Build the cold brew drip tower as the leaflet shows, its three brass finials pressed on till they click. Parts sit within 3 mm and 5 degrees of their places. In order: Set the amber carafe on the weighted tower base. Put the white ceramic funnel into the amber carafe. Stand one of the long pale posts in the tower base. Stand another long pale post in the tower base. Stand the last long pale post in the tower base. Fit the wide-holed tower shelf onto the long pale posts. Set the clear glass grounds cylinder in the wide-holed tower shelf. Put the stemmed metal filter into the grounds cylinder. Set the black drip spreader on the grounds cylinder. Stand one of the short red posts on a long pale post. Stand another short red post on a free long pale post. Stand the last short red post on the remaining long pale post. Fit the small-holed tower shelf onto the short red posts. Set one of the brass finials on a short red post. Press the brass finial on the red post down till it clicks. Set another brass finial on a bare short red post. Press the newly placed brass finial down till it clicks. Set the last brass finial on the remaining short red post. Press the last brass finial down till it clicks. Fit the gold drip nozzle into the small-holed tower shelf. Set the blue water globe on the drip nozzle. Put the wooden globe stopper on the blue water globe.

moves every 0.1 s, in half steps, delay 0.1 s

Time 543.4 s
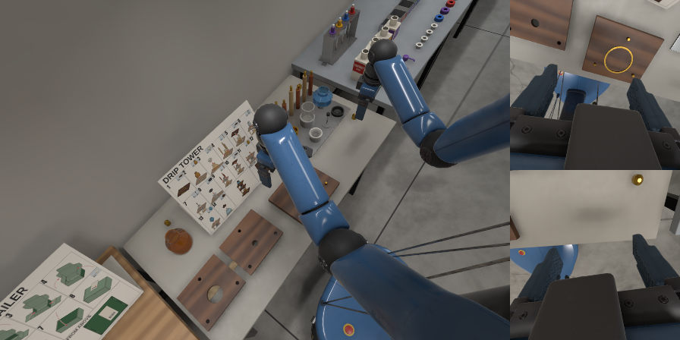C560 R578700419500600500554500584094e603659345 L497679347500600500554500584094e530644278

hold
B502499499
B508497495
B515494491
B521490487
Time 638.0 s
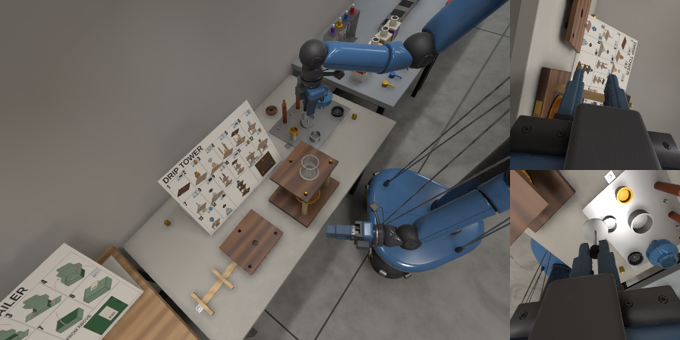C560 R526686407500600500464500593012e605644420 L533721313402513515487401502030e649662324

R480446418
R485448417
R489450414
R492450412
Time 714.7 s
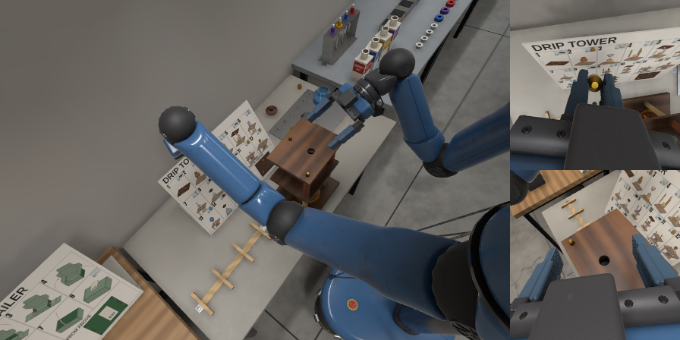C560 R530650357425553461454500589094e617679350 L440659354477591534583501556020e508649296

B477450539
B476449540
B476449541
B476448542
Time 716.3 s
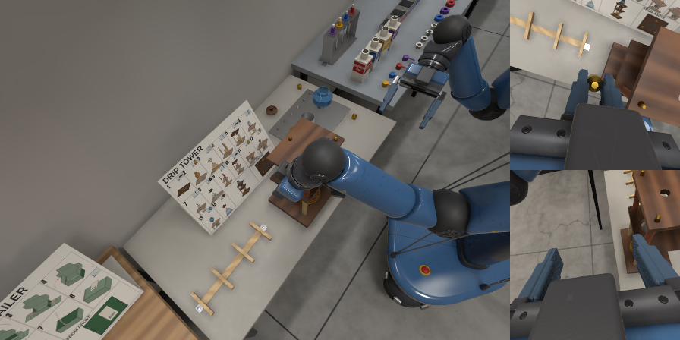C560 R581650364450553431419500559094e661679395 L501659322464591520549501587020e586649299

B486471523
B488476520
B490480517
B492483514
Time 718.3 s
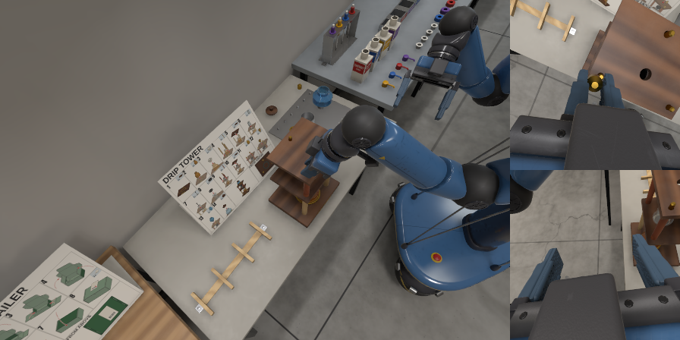C560 R591650369457553427414500551094e668679409 L518658337462591516541501591020e605649315

L502528508
L500518500
hold
hold
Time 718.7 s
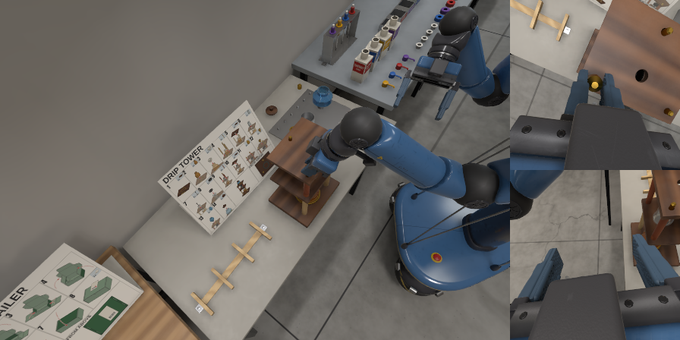C560 R590650368457553427414500551094e668679409 L518661338463591517541500591020e606650315

hold
L500510500
L498520501
L499520498
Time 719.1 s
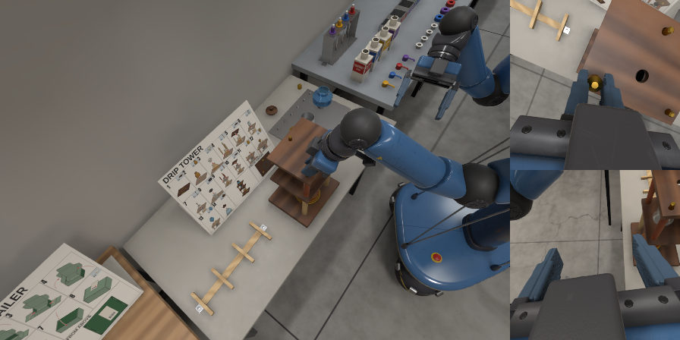C560 R591650368457553427414500551094e668679409 L518664338463591517541500591020e607651315

L500516500
L500516500
L500514500
L502508499
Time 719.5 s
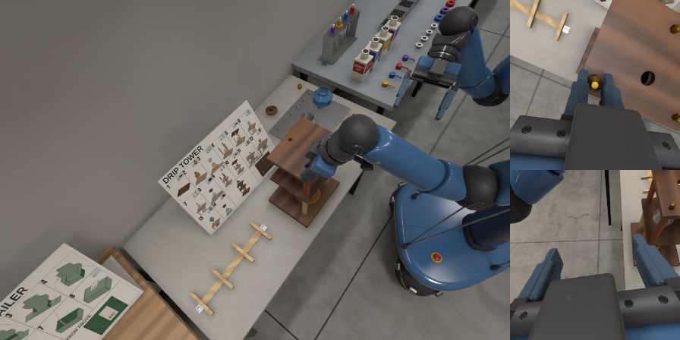C560 R591650368457553427414500551094e668679409 L518667338463591517541500591020e608653314

hold
hold
hold
L498506501
L498510501
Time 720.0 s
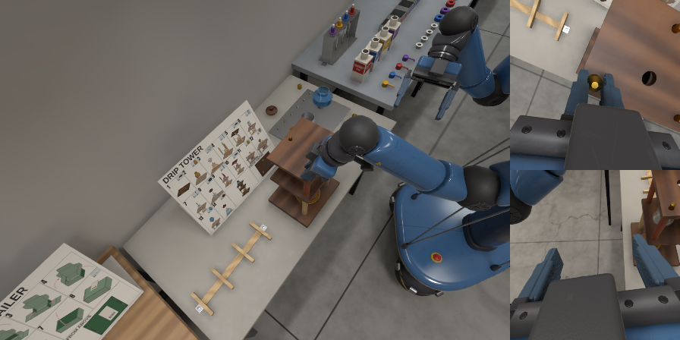C560 R591650368457553427414500551094e668679409 L518667338462591517541500591020e609653314

L500514500
L500518500
L498522501
L498526501
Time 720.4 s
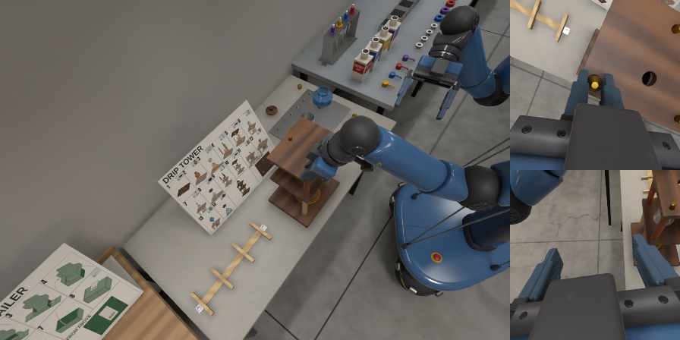C560 R591650368457553427414500551094e668679409 L518667338461591517541500591020e609653314

hold
hold
L498518501
L500510500
L500500500
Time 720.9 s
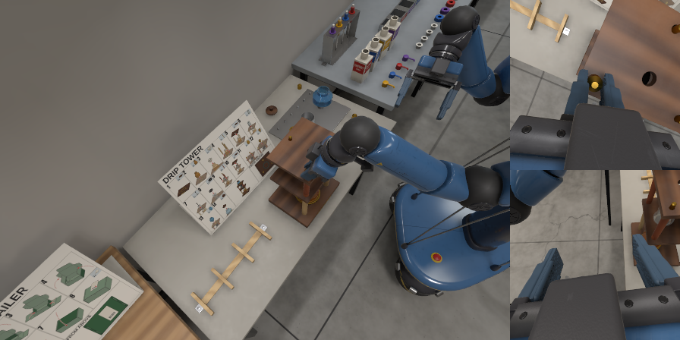C560 R591650368457553427414500551094e668679409 L518667338462591517541500591020e609653314

L500494500
L500492500
hold
hold
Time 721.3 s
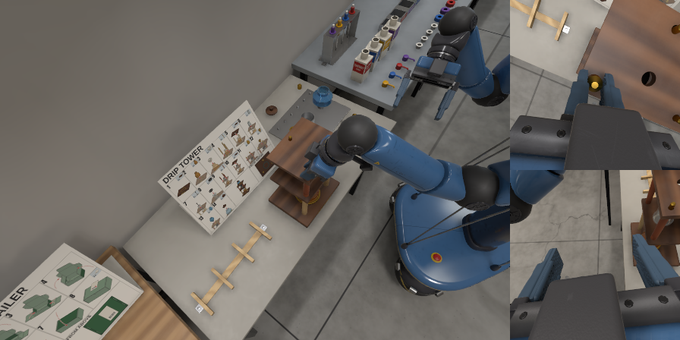C560 R590650368457553427414500551094e668679409 L518667338463591517541500591020e608652314

hold
L500504500
L500508500
hold
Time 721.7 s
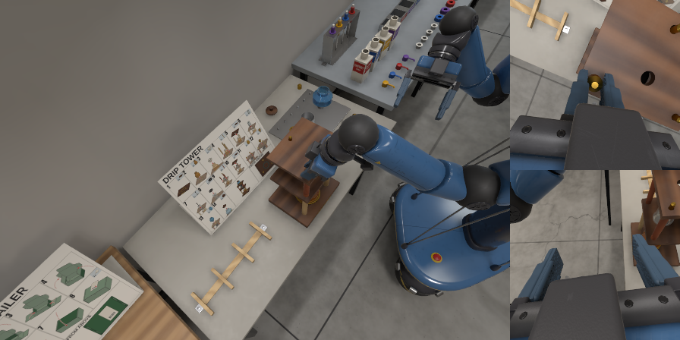C560 R591650368457553427414500551094e668679409 L518667338463591517541500591020e608653314

hold
hold
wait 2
L502502499
hold
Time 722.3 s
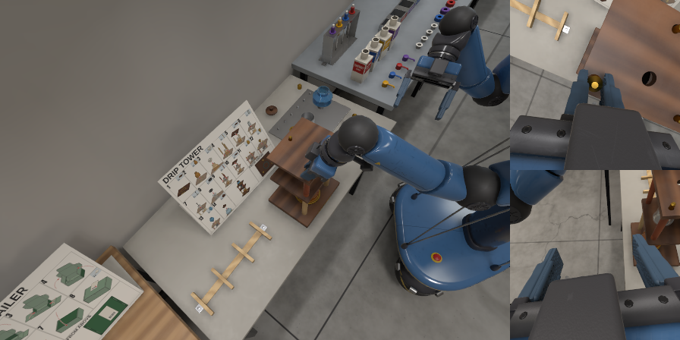C560 R591650368457553427414500551094e668679409 L518667338463591517541500591020e608653314

hold
hold
L500502500500500500513
hold
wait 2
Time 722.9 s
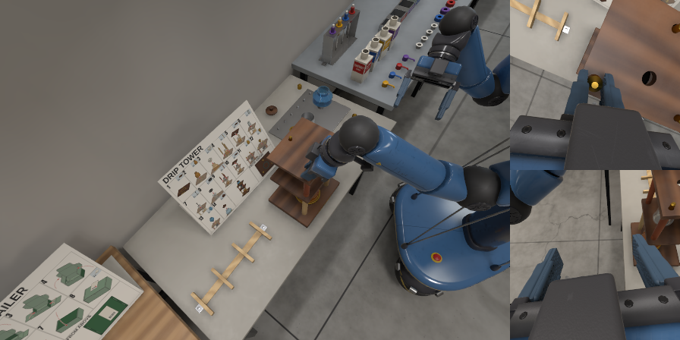C560 R591650368457553427414500551094e668679409 L518668338462591517541500591025e609653314

hold
hold
L500492500
L500484500
L500476500
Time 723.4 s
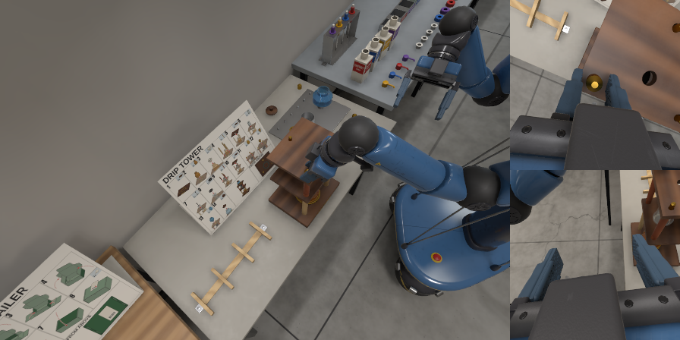C560 R591650368457553427414500551094e668679409 L518667338463591517541500591033e608652314

L500474500
L499476502
L497484505
L497492505
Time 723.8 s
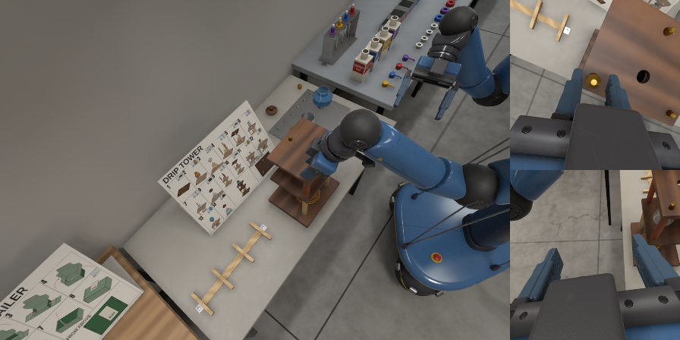C560 R591650368457553427414500551094e668679409 L518662339463591517541500591033e606650315

L499498502
hold
hold
L500500500500500500467
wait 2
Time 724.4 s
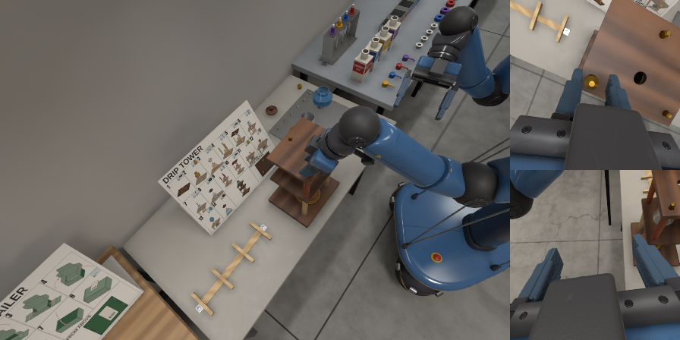C560 R591650368457553427414500551094e668679409 L517661339463591517541500591033e606650315

hold
hold
hold
hold
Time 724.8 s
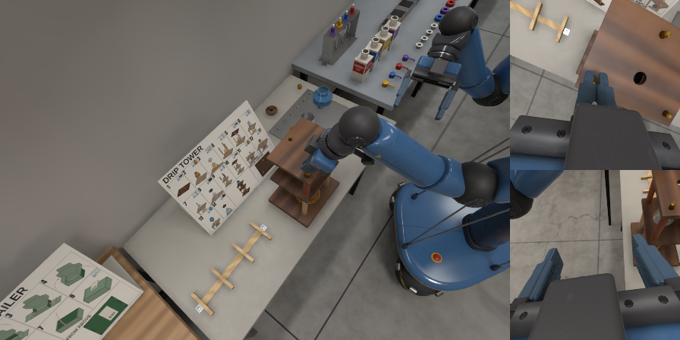C560 R591650368457553427414500551094e668679409 L517661339463591517541500591000e606650315

hold
hold
L502502499
L502506499
L500510500
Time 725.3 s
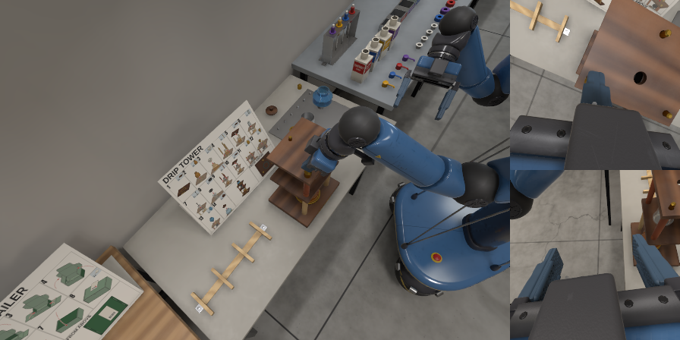C560 R591650368457553427414500551094e668679409 L518662339463591517541500591000e606650315

L500510500
hold
hold
hold
L498510501
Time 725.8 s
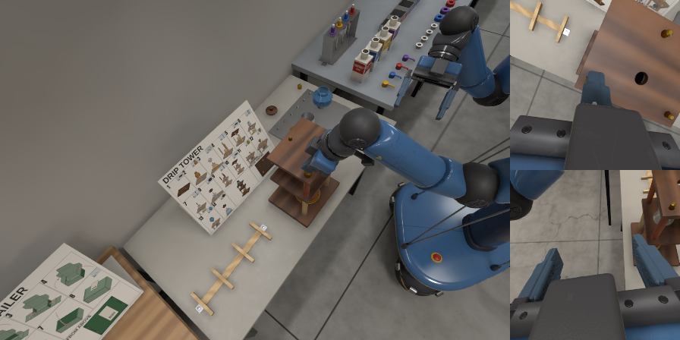C560 R591650368457553427414500551094e668679409 L518662339462591517541500591000e607651315

L498514501
L500518500
L500522500
L498526501
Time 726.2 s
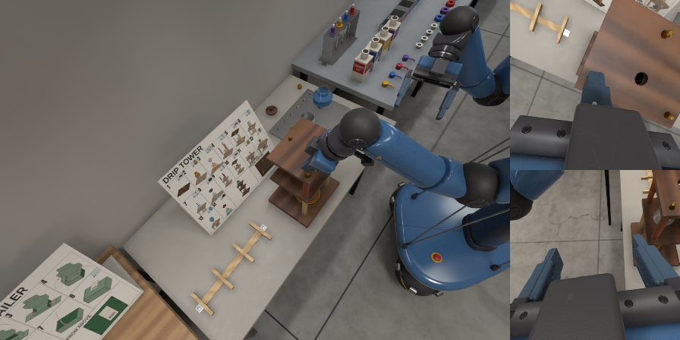C560 R591650368457553427414500551094e668679409 L517663339461591517541500591000e607651315

L496530501
L496534501
L498536501
hold
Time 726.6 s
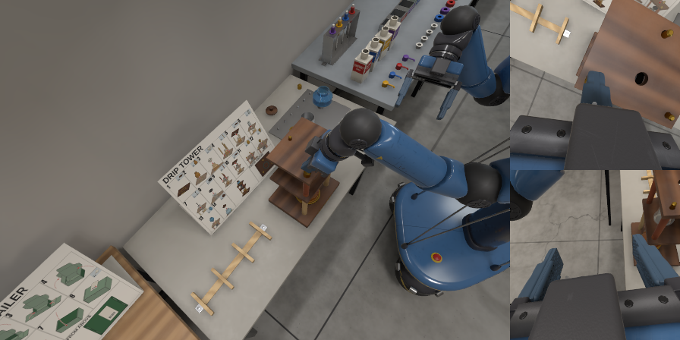C560 R591649368457553427414500551094e668679409 L517663339461590517541501591000e607651315

hold
L498528501
L498520501
L498512501
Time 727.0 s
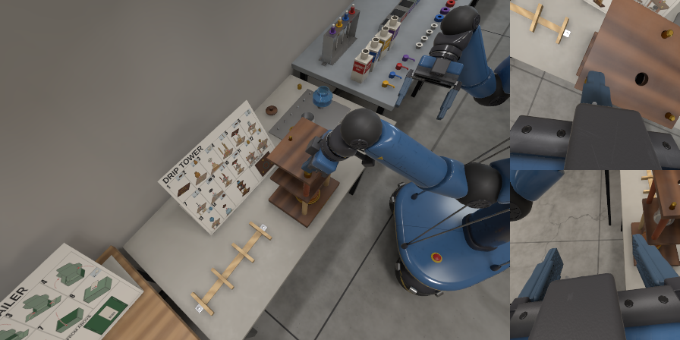C560 R591650368457553427414500551094e668679409 L518663339461590517541501591000e607651315

L500506500
hold
L502504499
hold
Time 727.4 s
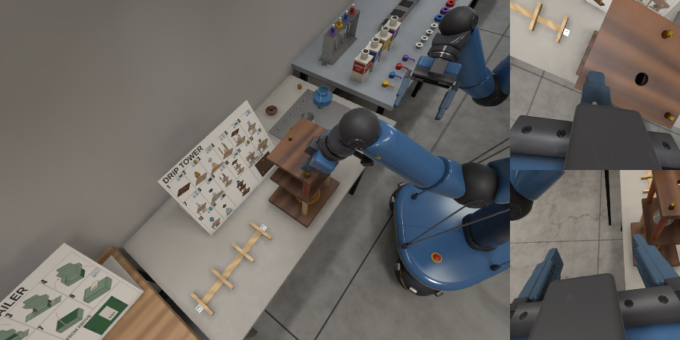C560 R591650368457553427414500551094e668679409 L517663339462591517541500591000e607651315

hold
L500498500499500498533
L500492500
L500492500
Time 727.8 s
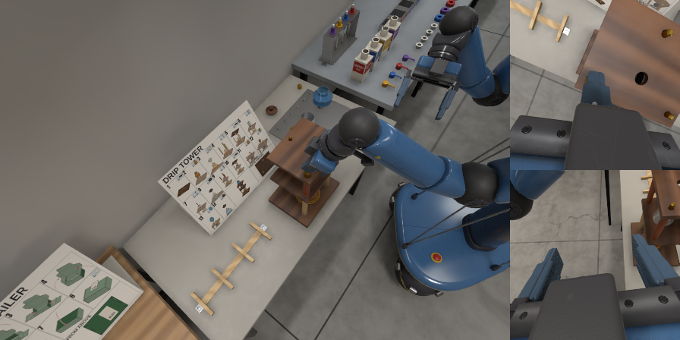C560 R591650368457553427414500551094e668679409 L518662339463591517541500591000e606650315

hold
L503500497
L505504494
L503514495
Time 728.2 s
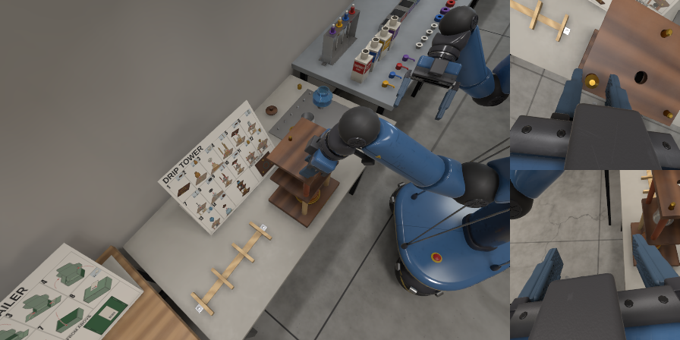C560 R591650368457553427414500551094e668679409 L518662339463591517541500591033e606650315

L501524498
L500526500
L500522500
hold
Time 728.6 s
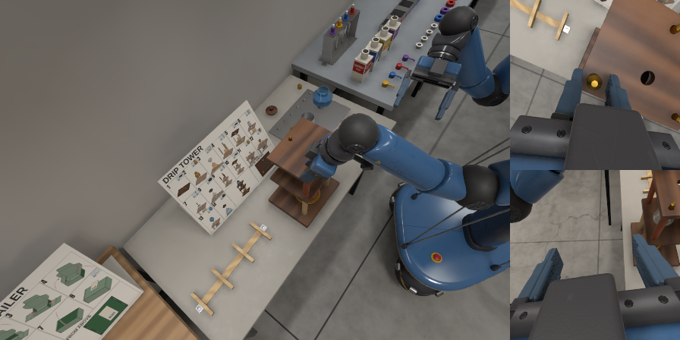C560 R591650368457553427414500551094e668679409 L518667338463591517541500591033e608652314

L502504499
hold
hold
L500498500500500500467
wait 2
